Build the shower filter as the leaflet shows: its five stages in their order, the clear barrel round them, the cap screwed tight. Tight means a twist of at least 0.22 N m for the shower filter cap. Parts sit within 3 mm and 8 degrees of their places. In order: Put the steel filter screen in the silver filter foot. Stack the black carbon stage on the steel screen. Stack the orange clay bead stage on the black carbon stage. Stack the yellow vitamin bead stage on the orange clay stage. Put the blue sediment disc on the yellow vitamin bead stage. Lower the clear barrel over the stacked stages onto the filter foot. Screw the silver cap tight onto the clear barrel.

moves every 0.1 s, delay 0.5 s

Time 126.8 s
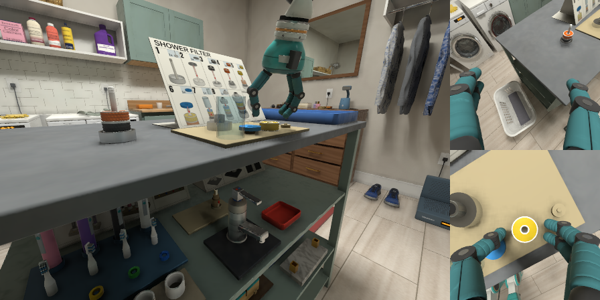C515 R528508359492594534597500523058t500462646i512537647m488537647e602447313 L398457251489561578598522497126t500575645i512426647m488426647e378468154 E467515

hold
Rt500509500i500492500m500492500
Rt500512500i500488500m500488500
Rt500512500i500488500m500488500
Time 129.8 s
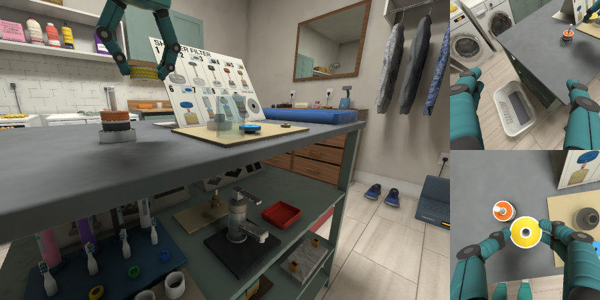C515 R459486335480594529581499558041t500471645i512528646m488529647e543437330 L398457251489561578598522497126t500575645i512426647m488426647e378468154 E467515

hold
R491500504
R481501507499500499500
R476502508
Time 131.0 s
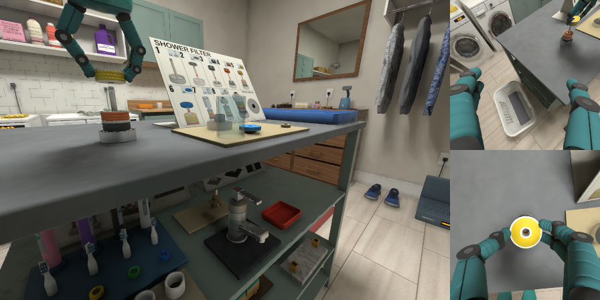C515 R446488337481594527580500559041t500471645i512528646m488529647e531439329 L398457251489561578598522497126t500575645i512426647m488426647e378468154 E467515

R500519500e500509503
R500512500e498507502
hold
hold
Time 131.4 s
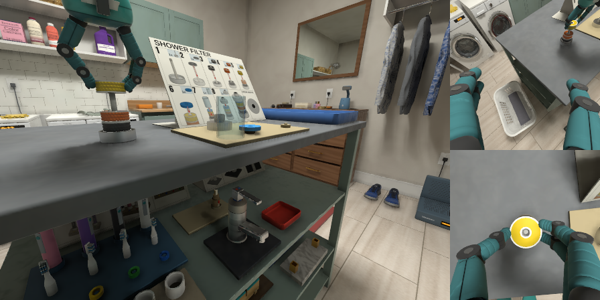C515 R446495338481594527580500559041t500471645i512528646m488529647e531442330 L398457251489561578598522497126t500575645i512426647m488426647e377468154 E467515

hold
Rt500507499i500495499m500494499
R500499500t500501500i500499500m500499500
Rt500499500i500502500m500502500
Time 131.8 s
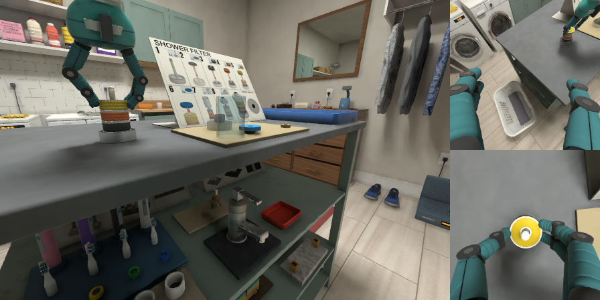C515 R446500337481594527580500559041t500471645i512528646m488529647e531444331 L398457251489561578598522497126t500575645i512426647m488426647e377468154 E467515

Rt500498500i500503500m500503500
R500499500t500497500i500504500m500504500
R500497500t500492500i500507500m500507500
R500490500t500493500m500505500
R500482500
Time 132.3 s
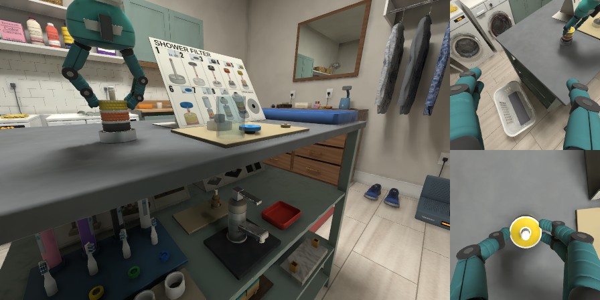C515 R446500337481594527580500559044t500469646i512530647m488531647e531444331 L398457251489561578598522497126t500575645i512426647m488426647e377468154 E467515

R500470500
R501459499
R504452495
R508451488e505474490
R518465476500495498500
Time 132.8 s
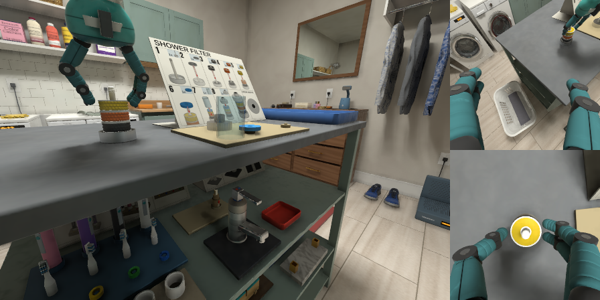C515 R446497337481594527580500560057t500462646i512536647m488537647e531442331 L398457251489561578598522497126t500575645i512426647m488426647e378468154 E467515

R528479464499490498500
R536492460499487497500
R541498463498486497500
R546500472498485497500
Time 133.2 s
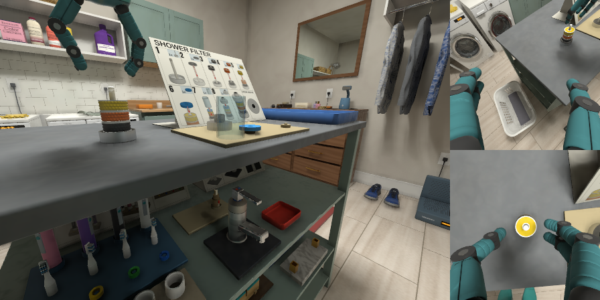C515 R447479336480594527580500559058t500462646i512537646m488537647e532434327 L398457251489561578598522497126t500575645i512426647m488426647e378468154 E467515

R551501483498484497500e548502501
R554501499498483496500
R553501514498484496500
R548501527498486497500
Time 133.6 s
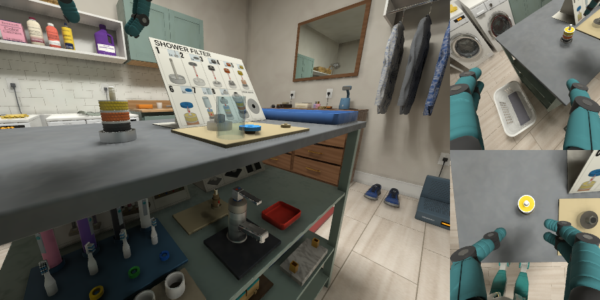C515 R459471321480595523571498571058t500462646i512537646m488537647e543430327 L398457251489561578598522497126t500575645i512426647m488426647e377468154 E467515

R544500535498487497500
R541500539498488497500
R538501541499489498500
R537505542499488498500
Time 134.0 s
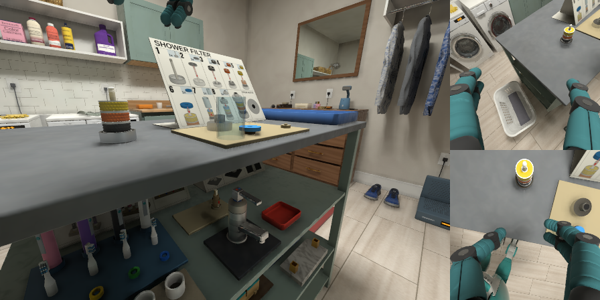C515 R481471316479596517552497585058t500462646i512537646m488537647e566434327 L398457251489561579598522497126t500575645i512426647m488426647e378469154 E467515

R534511540499488497500
R527523532499488497500
R519534522500488498500
R510541511500489498500
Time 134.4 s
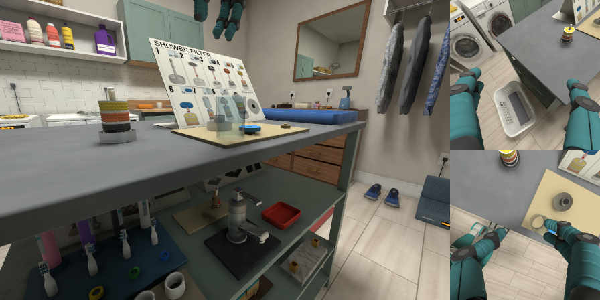C515 R500471331480597510535498594058t500462646i512537646m488537647e584440323 L398457251489561579598522497126t500575645i512426647m488426647e378469154 E467515

R503544504500490498500e506506498
R500545501499491498500
R500542500499492499500
R500534501500494499500
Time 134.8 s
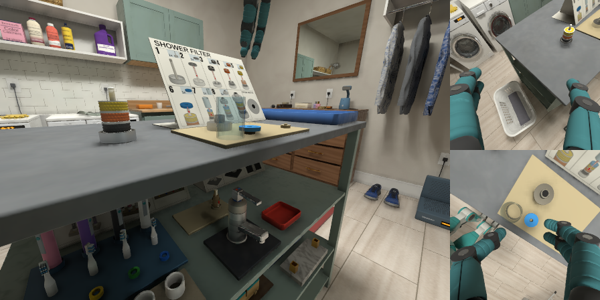C515 R513479346481598504518499598058t500462646i512537646m488537647e592444320 L398457251489561579598522497126t500575645i512426647m488426647e378469154 E467515

R500524500500495499500
R500511500
R500504500
hold
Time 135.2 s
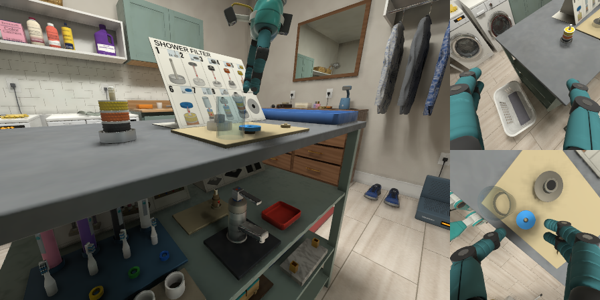C515 R515497348484599500503500600058t500462646i512537646m488537647e593447320 L398457251489561578598522497126t500575645i512426647m488426647e378468154 E467515

hold
R499507500
R498515501
R498518501
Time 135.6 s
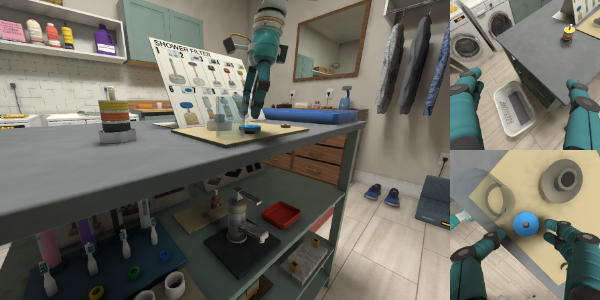C515 R515506348485599499497500600058t500462646i512537646m488537647e593449321 L398457251489561578598522497126t500575645i512426647m488426647e378468154 E467515

R499516500
R500510499
hold
hold
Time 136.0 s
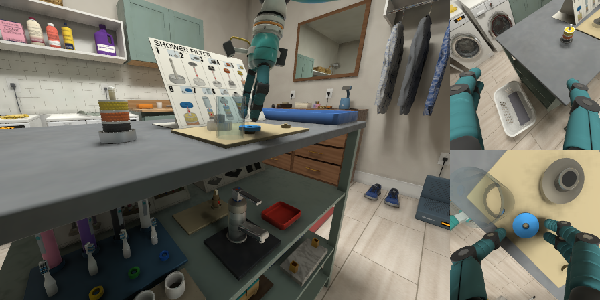C515 R514509348485599499498500600058t500462646i512537646m488537647e593450321 L398457251489561578598522497126t500575645i512426647m488426647e378468154 E467515

Rt500504500i500496500m500496500
Rt500512500i500488500m500488500
Rt500512500i500488500m500488500
Rt500502500i500498500m500498500
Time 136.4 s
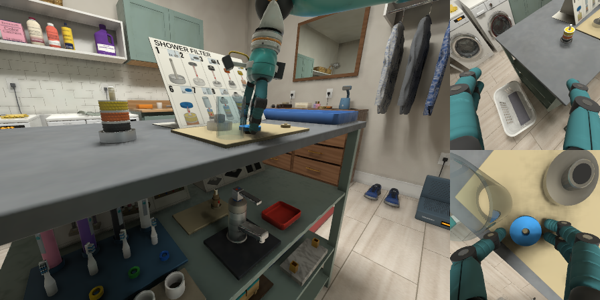C515 R514513348485599499498500600058t500462646i512537646m488537647e593451322 L398457251489561578598522497126t500575645i512426647m488426647e378468154 E467515

Rt500505498i500496499m500497499
Rt500511497i500492498m500493498
R500499500t500514496i500490497m500490497
R500491500t500512497m500491498
R500481500t500513497i500489498m500490498
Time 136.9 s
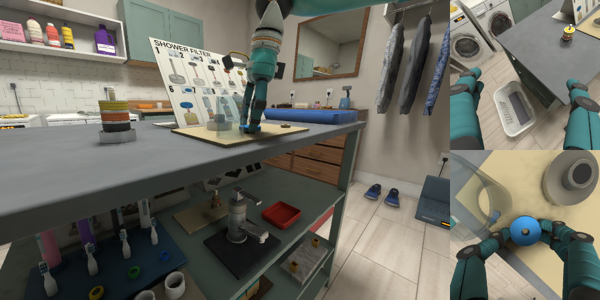C515 R514513348485599499498500600043t500469646i512530647m488529647e593451321 L398457251489561578598522497126t500575645i512426647m488426647e378468154 E467515

R500469500
R499460500
R498454500
R495454499e491488502
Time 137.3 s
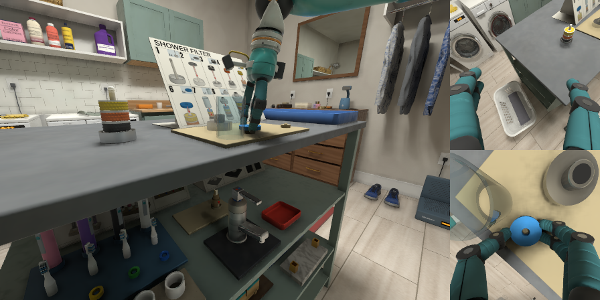C515 R514512348485599499498500600041t500471645i512529646m488528646e593450321 L398457251489561578598522497126t500575645i512426647m488426647e378468154 E467515

R482462497500504500500
R467472495500508500500
R454487493500510500500
R448498492500511500500
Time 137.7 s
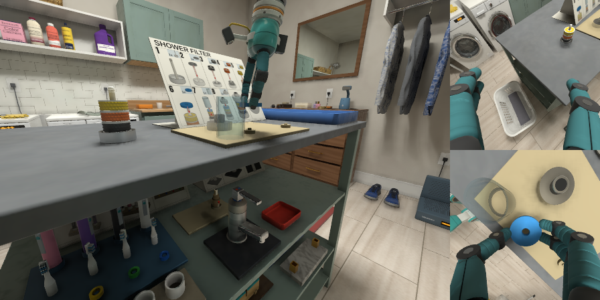C515 R514496348485599500498500600040t500471645i512529647m488528646e592447321 L398457251489561578598522497126t500575645i512426647m488426647e377468154 E467515

R446503492500511500500e453497515
R445504492500512500500e451494511
R446504491500512500500
R446504491500511500500
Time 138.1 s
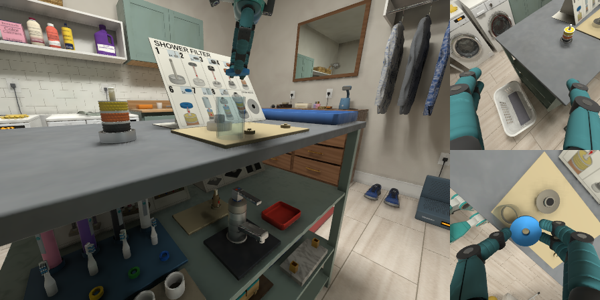C515 R501484346484599501507500600040t500471645i512529647m488528646e580444326 L398457251489561578598522497126t500575645i512426647m488426647e378468154 E467515

R448504492500511500500
R453503493501510501500
R464502494501508501500
R476501496500505501500
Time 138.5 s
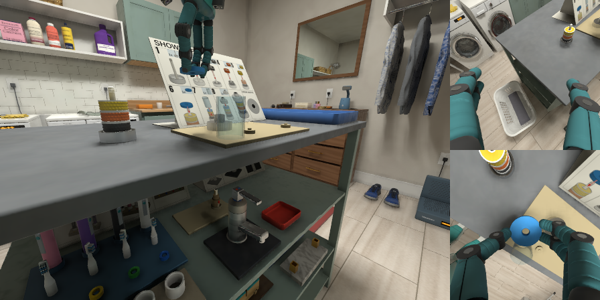C515 R478485343486599503524500597040t500471645i512529647m488528646e559442332 L398457251489561578598522497126t500575645i512426647m488426647e377468154 E467515

R489501499500502500500
R497501500
hold
hold
